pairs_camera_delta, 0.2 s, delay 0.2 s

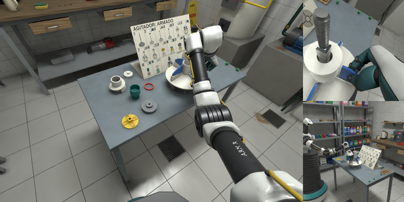R 239 -161 746, -32 56 77, 83 -23 51, 0, tips 16 38 123, 24 52 125, 7 52 125, -10 43 56, -22 42 51. Base. Head -18 42. Camera 607, 4 -65 -76

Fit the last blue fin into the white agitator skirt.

position x=-12 y=+5 z=-4 rotation rx=+8.4 ry=+10.5 rz=-8.5 grip=+1 thumb thumb_x=+7 thumb_y=+38 thumb_z=-22 index index_x=-6 index_y=-22 index_z=-12 middle middle_x=-2 middle_y=-20 middle_z=-13 ring ring_x=+0 ring_y=+0 ring_z=+0 little little_x=+0 little_y=+0 little_z=+0 | base forward=+0 left=+0 turn_left=+0.0
